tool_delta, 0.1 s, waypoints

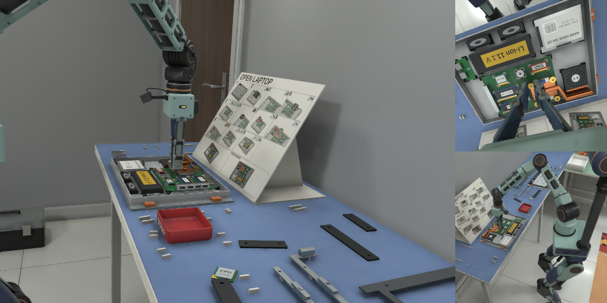R -117 286 1042, 1 100 1, -35 0 94, 14. Base. Camera 329, 2 23 97, 100 -7 0

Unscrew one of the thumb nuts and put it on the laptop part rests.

R501498501500500488506 B500500500
